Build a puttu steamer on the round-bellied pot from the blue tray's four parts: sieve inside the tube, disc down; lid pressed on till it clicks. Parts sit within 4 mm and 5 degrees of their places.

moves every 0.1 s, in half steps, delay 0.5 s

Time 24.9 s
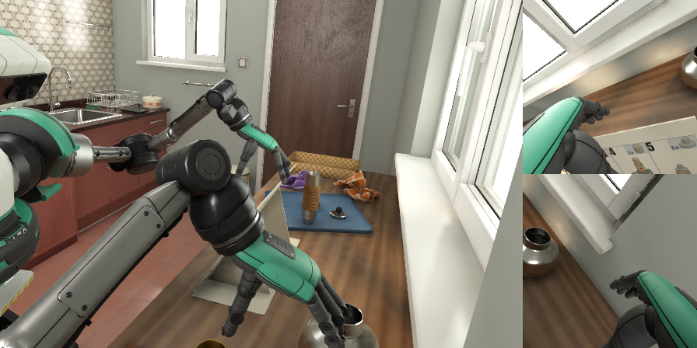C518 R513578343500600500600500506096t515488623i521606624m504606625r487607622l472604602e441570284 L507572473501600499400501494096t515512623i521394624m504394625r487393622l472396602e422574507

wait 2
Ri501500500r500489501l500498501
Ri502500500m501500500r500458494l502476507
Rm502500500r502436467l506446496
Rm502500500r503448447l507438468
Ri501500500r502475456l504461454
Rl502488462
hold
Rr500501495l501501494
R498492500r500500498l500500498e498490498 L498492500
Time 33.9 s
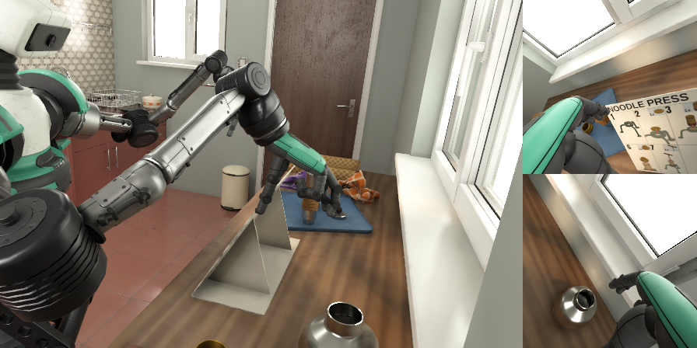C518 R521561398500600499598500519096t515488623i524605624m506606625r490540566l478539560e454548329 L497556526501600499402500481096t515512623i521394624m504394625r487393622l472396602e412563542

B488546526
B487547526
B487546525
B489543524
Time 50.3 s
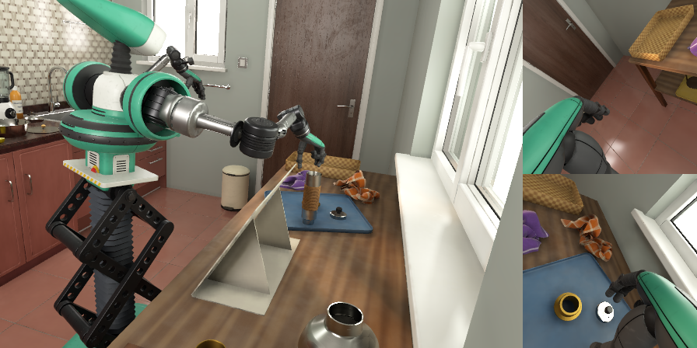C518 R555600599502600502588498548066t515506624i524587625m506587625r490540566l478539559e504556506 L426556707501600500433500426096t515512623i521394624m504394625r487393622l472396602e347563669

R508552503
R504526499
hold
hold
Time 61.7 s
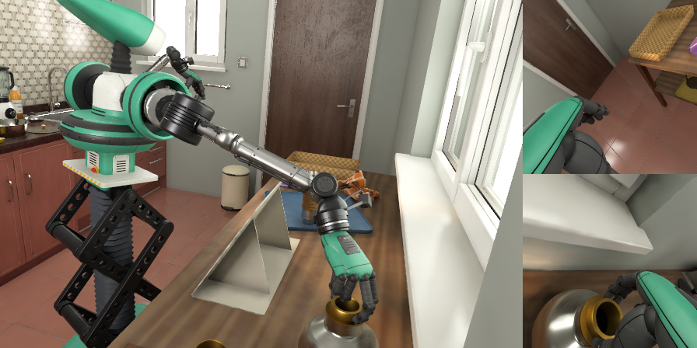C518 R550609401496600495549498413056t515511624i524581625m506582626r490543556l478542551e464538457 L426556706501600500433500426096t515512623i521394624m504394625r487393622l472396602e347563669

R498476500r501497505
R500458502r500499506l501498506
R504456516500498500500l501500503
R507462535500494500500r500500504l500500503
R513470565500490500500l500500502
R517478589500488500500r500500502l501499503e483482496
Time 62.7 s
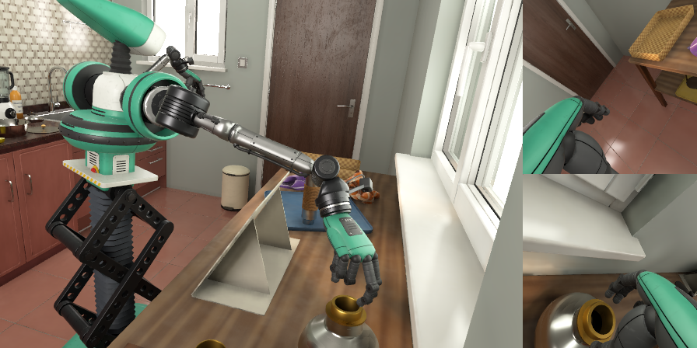C518 R550600405496600495551498414063t515508624i524585625m506586626r490541564l478540557e461533456 L426556706501600500433500426096t515512623i521394624m504394625r487393622l472396602e347563669

R513492609502480500500e502496502
R513492609502478502500e508498503
R511494607502478502500e508500503
R509494608504476499500
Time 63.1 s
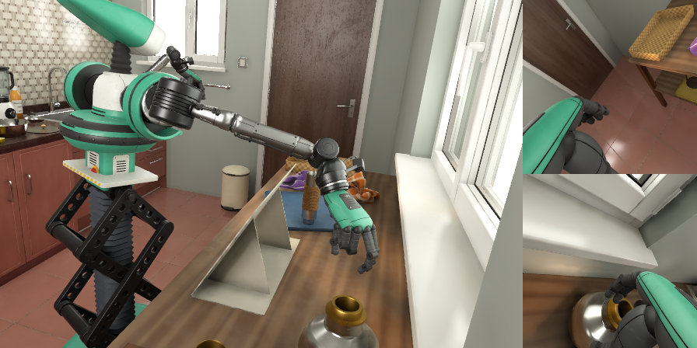C518 R554596426497600495559497419063t515508624i524585625m506586626r490541566l479539559e458529456 L426556706501600500433500426096t515512623i521394624m504394625r487393622l472396602e347563669

R508494610504476499500
R508494610502476500500
R505494608502476500500e525510509
R505494608502476500500e527516508
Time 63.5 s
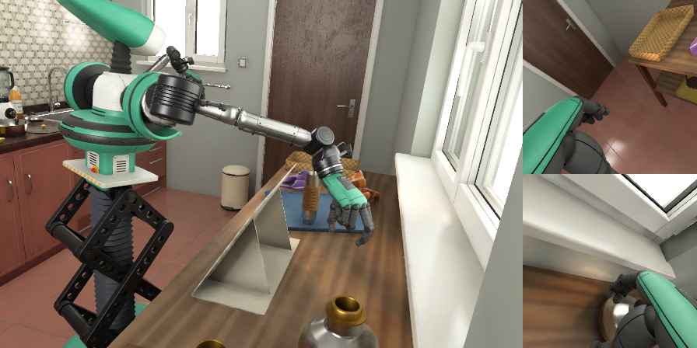C518 R558594453498600495572498431063t515508624i524585625m506586626r490540566l479539560e459528457 L426556706501600500433500426096t515512623i521394624m504394625r487393622l472396602e347563669

R503494609502474500500
R503494609502474500500
R501496609502476500500
R499494609502476500500
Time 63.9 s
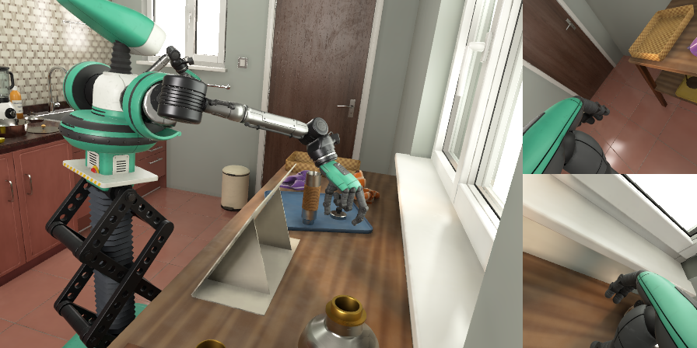C518 R560593474499600496582498443063t515508624i524585625m506586626r490540566l479539560e462528458 L426556706501600500433500426096t515512623i521394624m504394625r487393622l472396602e347563669

R499494609502476502500
R497494609502476500500
R497494607502478500500
R495494608502480500500
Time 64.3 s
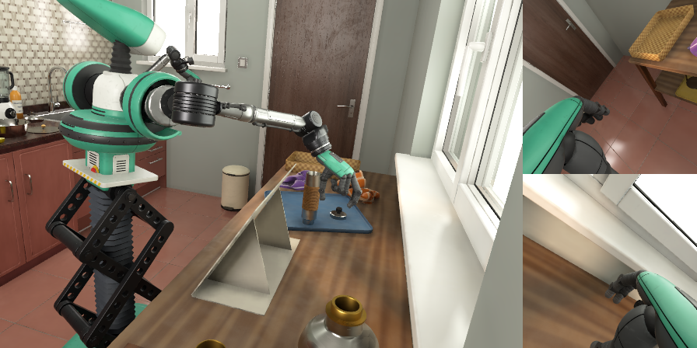C518 R561592497500600497591499459063t515508624i524585625m506586626r490540566l479539560e469530460 L426556706501600500433500426096t515512623i521394624m504394625r487393622l472396602e347563669

R493494610502480500500
R493494610502480500500
R491496608502482500500
R489496607500484500500
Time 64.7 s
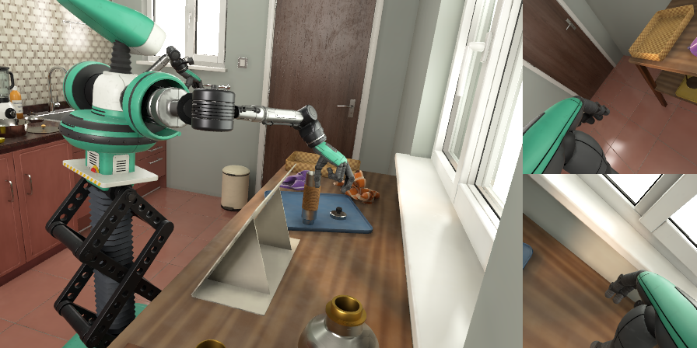C518 R561591521500600498597499476063t515508624i524585625m506586626r490540566l479539560e478534466 L426556706501600500433500426096t515512623i521394624m504394625r487393622l472396602e347563669

R489496605500486500500
R489498596502488500500
R488502574502490500500
R491504550500494500500
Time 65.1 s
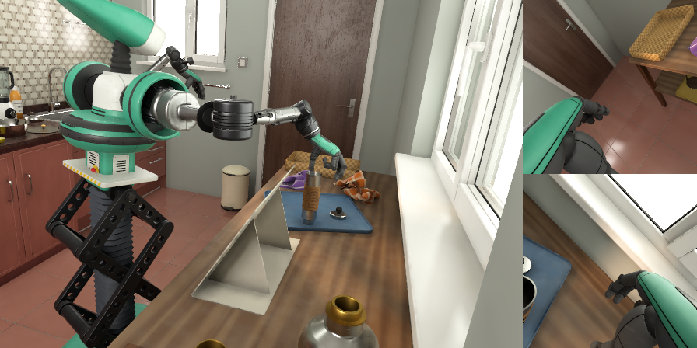C518 R560590545500600499600499491063t515508624i524585625m506586626r490540566l479539560e489540475 L426556706501600500433500426096t515512623i521394624m504394625r487393622l472396602e347563669

R495504523e508500517
hold
hold
hold
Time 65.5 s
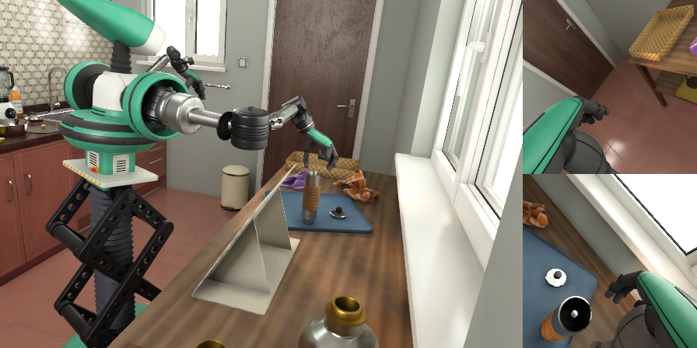C518 R557589568500600500600500502063t515508624i524585625m506586626r490540566l479539560e499547489 L426556706501600500433500426096t515512623i521394624m504394625r487393622l472396602e347563669

hold
R500502500
R500514500
R500530500
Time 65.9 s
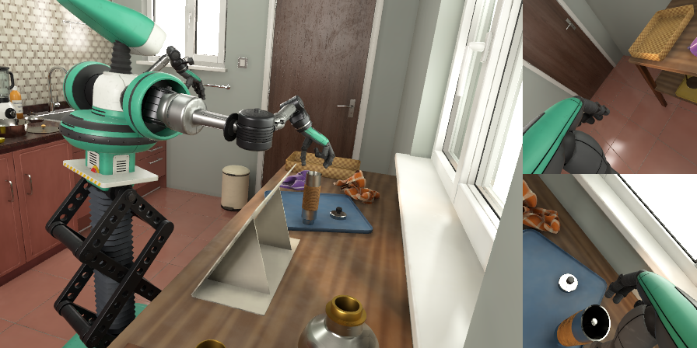C518 R556590575500600499600500504063t515508624i524585625m506586626r490540566l479539560e501548494 L426556706501600500433500426096t515512623i521394624m504394625r487393622l472396602e347563669

R500542500
R500546500
R500540500
R500528500
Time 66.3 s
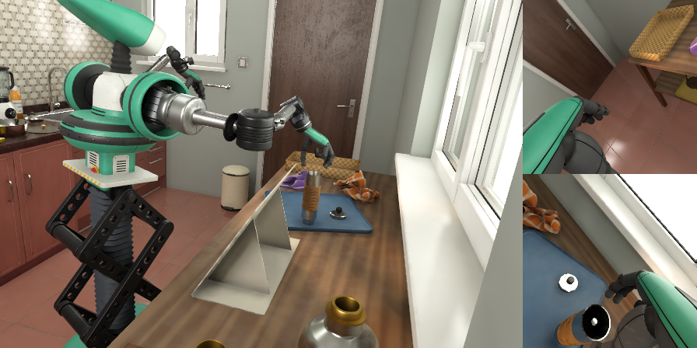C518 R556591575500600500600500504063t515508624i524585625m506586626r490540566l479539560e501548494 L426556706501600500433500426096t515512623i521394624m504394625r487393622l472396602e347563669

R500514500
hold
hold
hold
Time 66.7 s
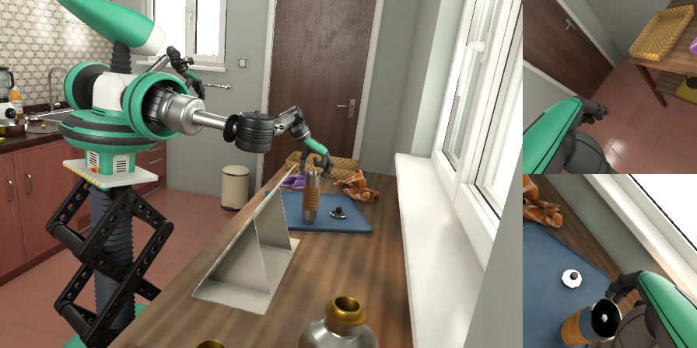C518 R556600575500600499600500505063t515508624i524585625m506586626r490540566l479539560e501549493 L426556706501600500433500426096t515512623i521394624m504394625r487393622l472396602e347563669

Rt500505500i500495500m500495500
hold
Ri500495500m500495500
Rt500504500i500495500m500495500
Rt500504500i500495500m500495500
Rt500499500i500495500m500500499
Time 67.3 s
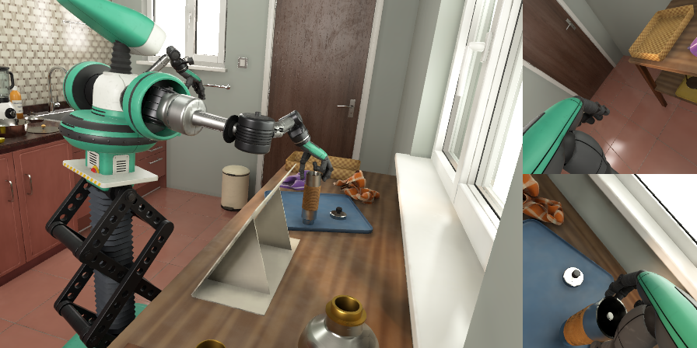C518 R556603575500600500600500505063t515508624i524585625m506585626r490540566l479539560e501550494 L426556706501600500433500426096t515512623i521394624m504394625r487393622l472396602e347563669

Rt500505500i499499500m500498499
Rt501512499i499497500m500495499r500500497l500500498
Rt501518497i499494499m500492498l501500497
Rt501516498r500500497
R500490500t501516498i499491499m500490498r500500497l501501497
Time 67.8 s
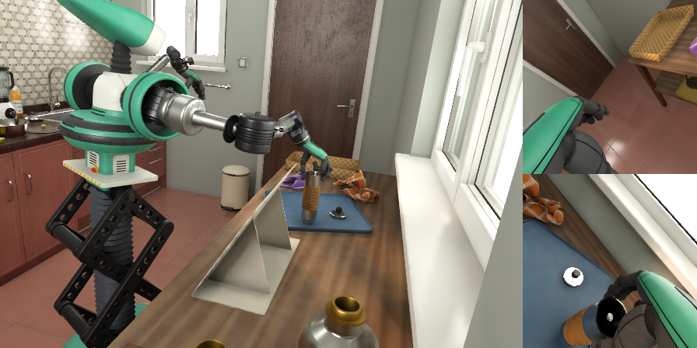C518 R556602575500600500600500505052t515512625i524578625m506579626r490540566l479539560e501550494 L426556706501600500433500426096t515512623i521394624m504394625r487393622l472396602e347563669

R500474498r500500497
R501456490502502500500l500500498
R499440478502506498500r500500497l500500498
R500428460500510498500
R501424439500512500500t500517498r500501497l500501498
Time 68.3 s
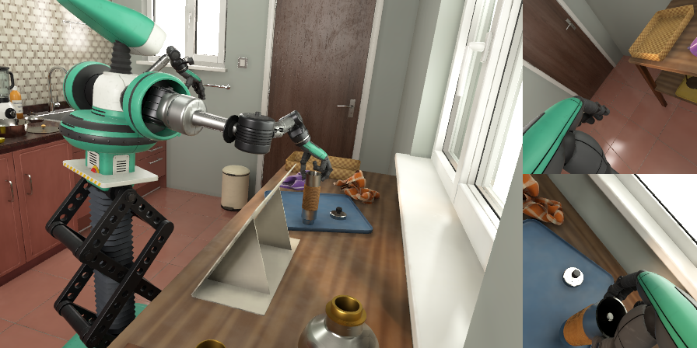C518 R557603575500600500600500505050t515514624i524578625m506579625r490540563l479539557e501550494 L426556706501600500433500426096t515512623i521394624m504394625r487393622l472396602e347563669

R501424423500514500500
R500428413500516498500
R499434407500518498500r499501499l500501499
R498438403498518498500
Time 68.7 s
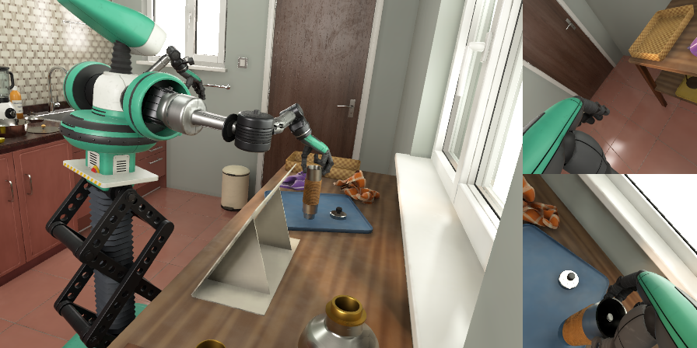C518 R557595572501600500600499503050t515514624i524578625m506578625r490540560l479539554e500548492 L426556707501600500433500426096t515512623i521394624m504394625r487393622l472396602e347563669

R498442403498520498500
R498446401500522498500r500501499l500501499
R498452399500522498500
R496454398498524498500e454492460
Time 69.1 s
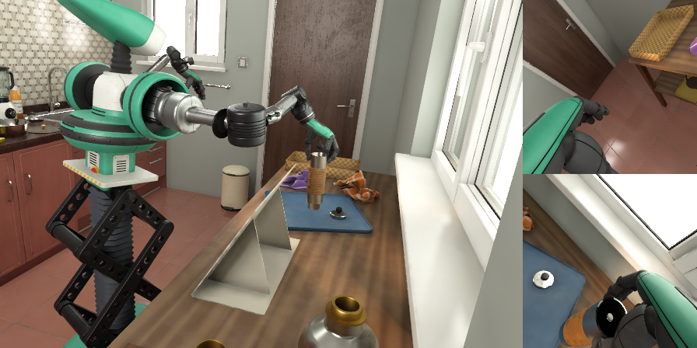C518 R557579557502600500600498492050t515513625i524577625m506578625r490541557l479540552e494542482 L426556706501600500433500426096t515512623i521394624m504394625r487393622l472396602e347563669

R495456396498524498500
R495460394498524498500
R495462394498526498500
R493464394498526498500
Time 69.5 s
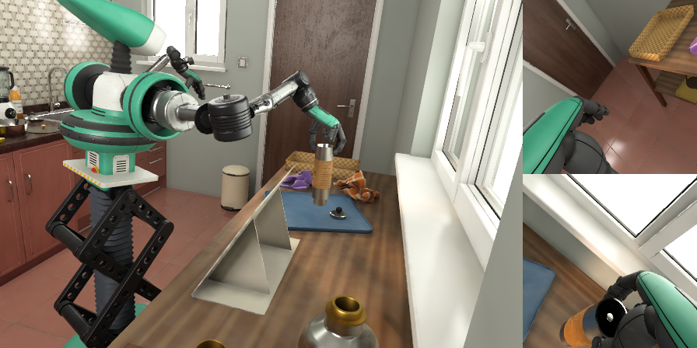C518 R556567536504600500597496477050t515513625i524577625m506578625r490542557l478541551e485537471 L426556706501600500433500426096t515512623i521394624m504394625r487393622l472396602e347563669

R493468394498526498500e458496478
R493472392497526496500e461496481
R493474392497526496500e466496485
R492476390498526498500e468496486
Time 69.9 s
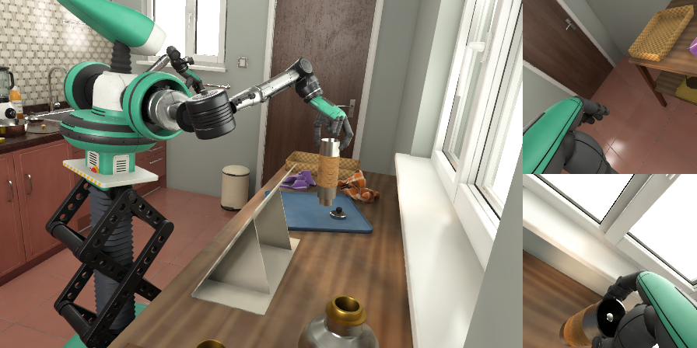C518 R556557513505600498592495460050t515513625i524577625m506578625r490542556l478542551e474535463 L426556706501600500433500426096t515512623i521394624m504394625r487393622l472396602e347563669

R492480390498526498500e472494490
R492484390498526498500e470494490
R492488390496524499500e473494492
R490490390496524499500e477496493
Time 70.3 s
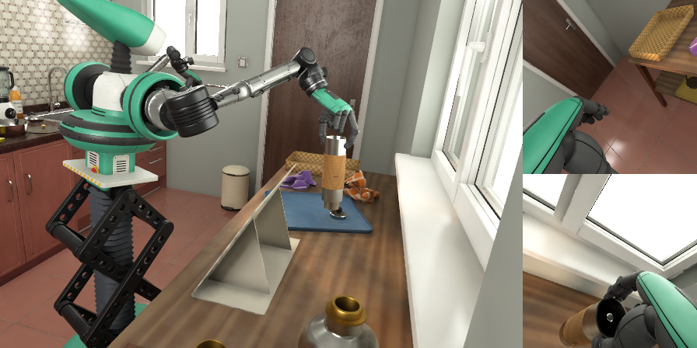C518 R554550486507600496580492441050t515513625i524577625m506578625r490542556l478542551e463533457 L426556706501600500433500426096t515512623i521394624m504394625r487393622l472396602e347563669

R490494390495524497500e481496495
R490498390497522496500e485496496
R490504390498520498500e488498498
R490510390498520498500e490502497
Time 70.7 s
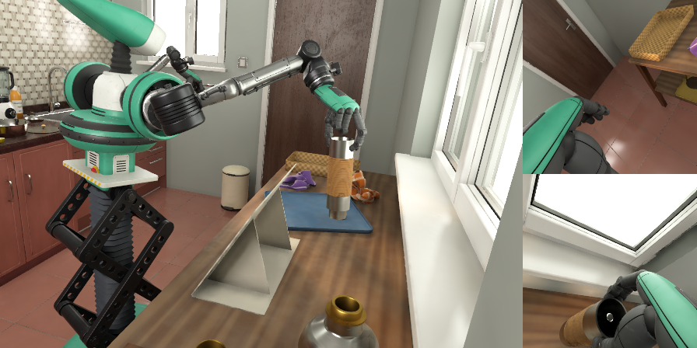C518 R552547465507600494569491428050t515513625i524577625m506578625r490542556l478542551e458532455 L426556706501600500433500426096t515512623i521394624m504394625r487393622l472396602e347563669

R489518393496518499500e492504497
R490526398496516499500e496504499
R490534413498514498500e498508500
R491540435498510498500e498512498
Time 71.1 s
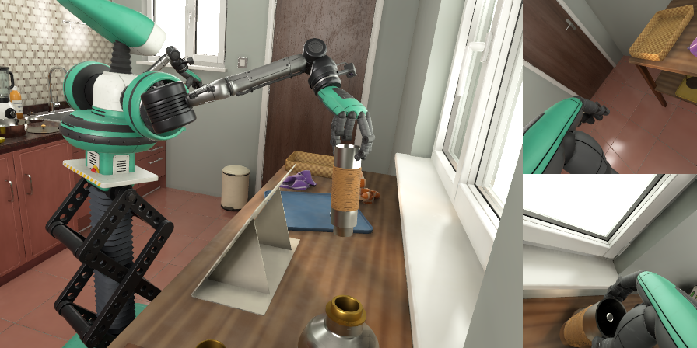C518 R550546441506599491556489418050t515513625i524577625m506578625r490542556l478542551e454532454 L426556706501600500433500426096t515512623i521394624m504394625r487393622l472396602e347563669

R494538458498506498500
R497530480498504498500
R499518494
R500506500
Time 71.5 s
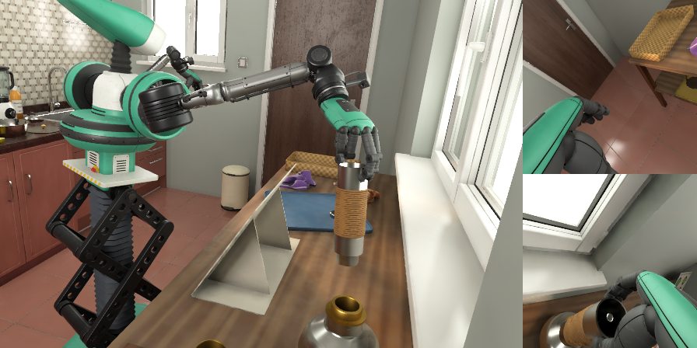C518 R548550417506599489544487411050t515513625i524577625m506578625r490542556l478542551e453532454 L426556706501600500433500426096t515512623i521394624m504394625r487393622l472396602e347563669

hold
hold
R500498502
R500502502
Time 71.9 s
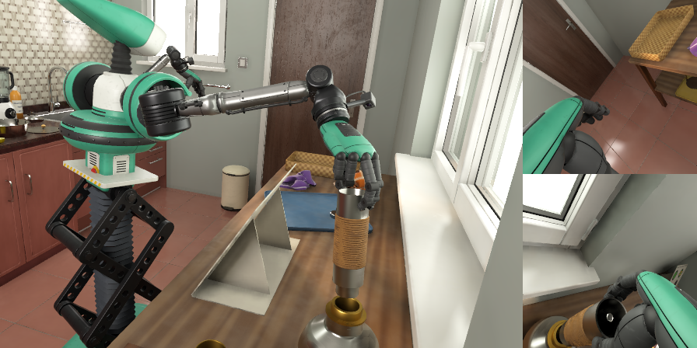C518 R546559406506599488539486409050t515513625i524577625m506578625r490542556l478542551e452534453 L426556706501600500433500426096t515512623i521394624m504394625r487393622l472396602e348563669

R500506502
R500506500
R500504500
R500506500
R500506502
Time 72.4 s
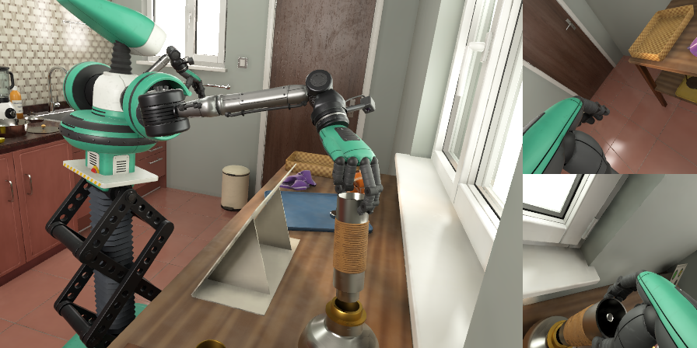C518 R546559406506599487539486409050t515513625i524577625m506578625r490542556l478542551e452535453 L426556706501600500433500426096t515512623i521394624m504394625r487393622l472396602e348563669

R500508502
R500508500
R500506498
R500504498502502502500
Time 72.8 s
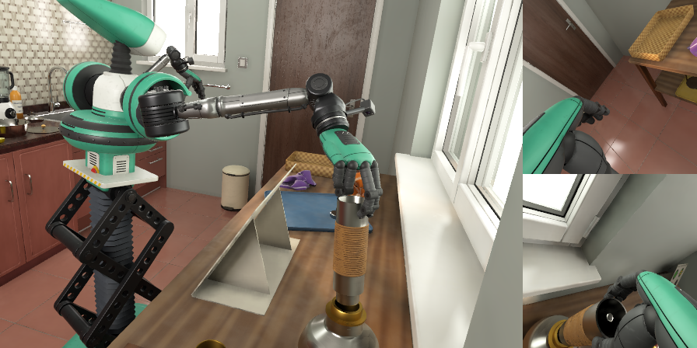C518 R547561407506599487539486409050t515513625i524577625m506578625r490542556l478542551e452535453 L426556706501600500433500426096t515512623i521394624m504394625r487393622l472396602e348563669

R502504498
R503502495502500502500
R501500496502500502500
R501500494502500502500
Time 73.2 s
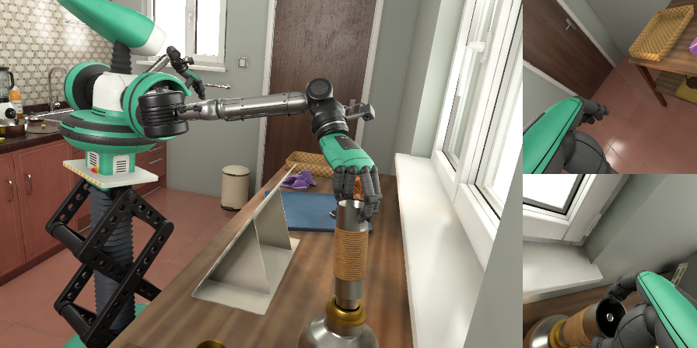C518 R547563407506599487539486409050t515513625i524577625m506578625r490542556l478542551e452535453 L426556706501600500433500426096t515512623i521394624m504394625r487393622l472396602e348563669

R501500494504500501500
R503500495
R503502495502500502500
R501502496502500502500
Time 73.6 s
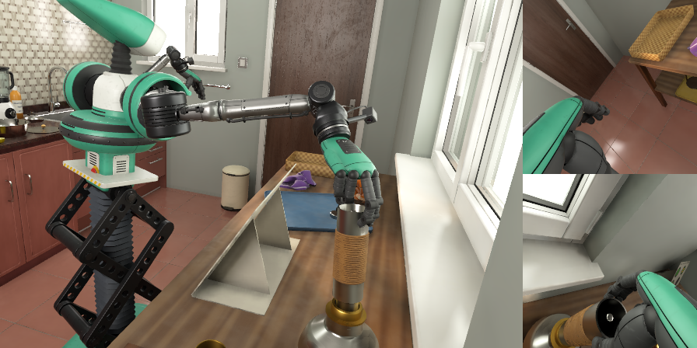C518 R547565406505599489538488408050t515513625i524577625m506578625r490542556l478542551e453535454 L426556706501600500433500426096t515512623i521394624m504394625r487393622l472396602e348563669

R501500496504500501500
R503500493
R503500493502500502500
R501502496502500502500
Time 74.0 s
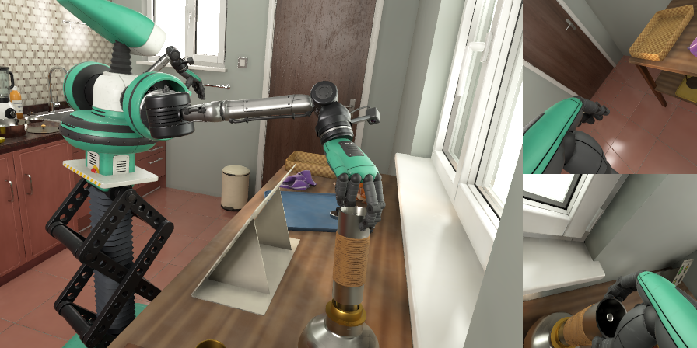C518 R548566405503600492538491408050t515513625i524577625m506578625r490542556l478542551e456536454 L426556706501600500433500426096t515512623i521394624m504394625r487393622l472396602e347563669

R501502496504500501500
R503502493
R503500493502500502500
R501500496502500502500
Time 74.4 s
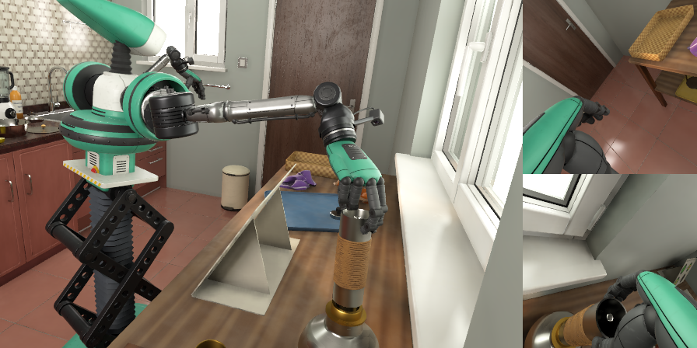C518 R549567403502600494538494408050t515513625i524577625m506578625r490542556l478542551e458536455 L426556706501600500433500426096t515512623i521394624m504394625r487393622l472396602e347563669

R501502496504500501500
R501502496
R502504498
R500506498500500500500
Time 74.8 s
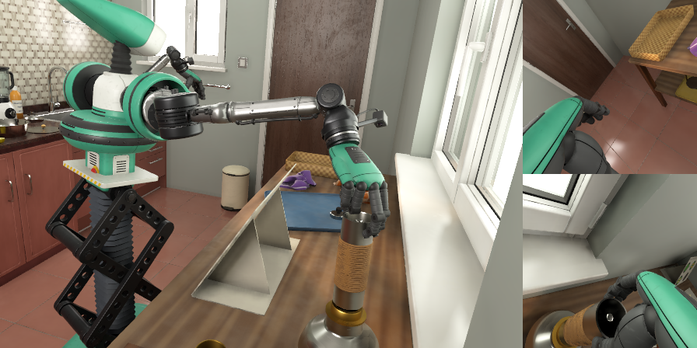C518 R549568402501600497539497408050t515513625i524577625m506578625r490542556l478542551e461536456 L426556706501600500433500426096t515512623i521394624m504394625r487393622l472396602e347563669

hold
R500496500
hold
hold
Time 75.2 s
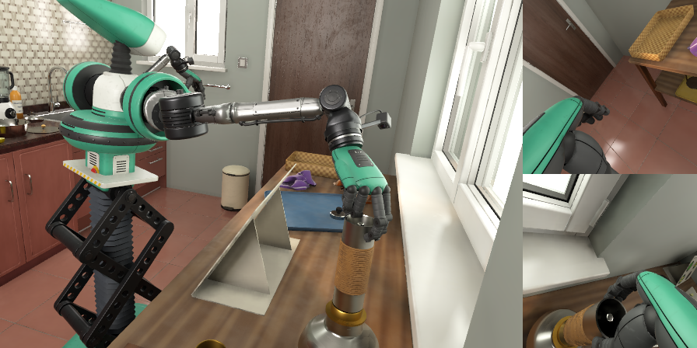C518 R550568401500600499539499408050t515513625i524577625m506578625r490542556l478542551e462536457 L426556706501600500433500426096t515512623i521394624m504394625r487393622l472396602e347563669

hold
R498498502
hold
R498500500t501510499i500496500m500494499
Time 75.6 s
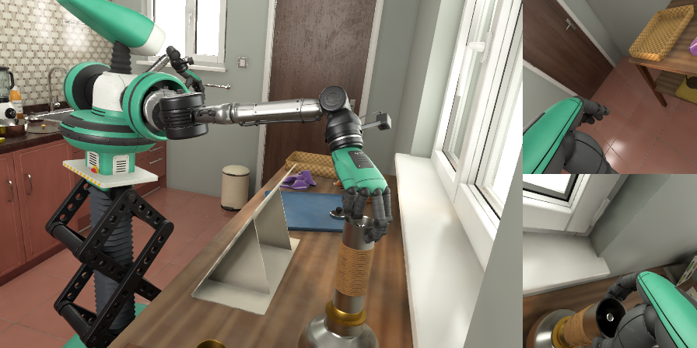C518 R550569401500600499539500408050t515513625i524577625m506578625r490542556l478542551e463536457 L426556706501600500433500426096t515512623i521394624m504394625r487393622l472396602e347563669

Rt500502500i500499500m500499500
Rt500499500i500501500m500501500
Rt500498500i500501500m500501500
Rt500498500i500502500m500502500
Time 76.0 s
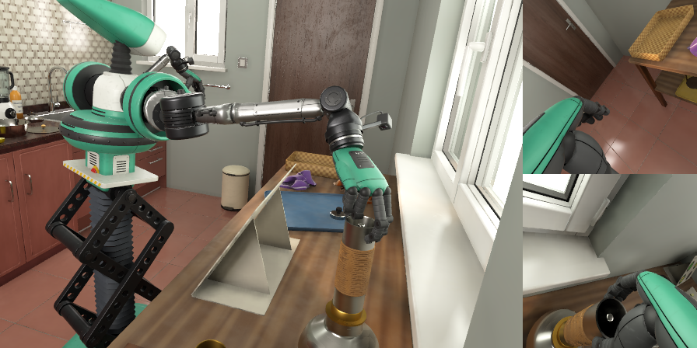C518 R550569401500600499539500408050t515513625i524577625m506578625r490542556l478542551e463536457 L426556706501600500433500426096t515512623i521394624m504394625r487393622l472396602e348563669

Rt500498500i500502500m500502500
R500490500t500496500i500505500m500505500r500500501l500500501
R500466500t500498500r500500503l501498503
R501448504t500506500i500495500m500494500r500498510l501497509
R502446512500498502500t500512500i500488500m500488500
R504456530500494502500t500512500m500488500
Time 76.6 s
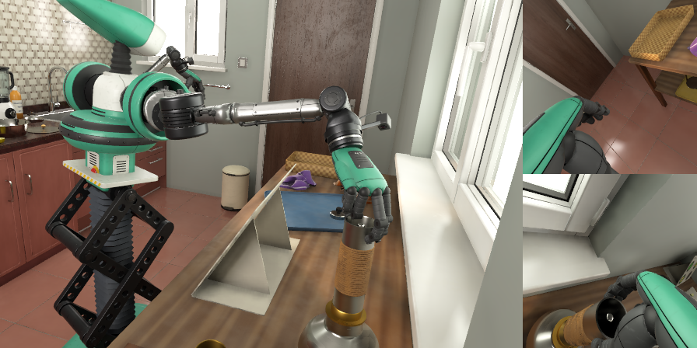C518 R550569401500600499539499408054t515511625i524580626m506580626r490542556l478542551e462536457 L426556706501600500433500426096t515512623i521394624m504394625r487393622l472396602e348563669

R511470561500492500500t500502499i500499499m500499499l500500501
R516484587500490500500t501507499i499496499m500496499r500500499l500500499e483502492
R519496602500486500500t500502500i500498500m500498500r500499500l501500500e485508492
R519506608502484500500t500503500r500500501l501500500e491508495
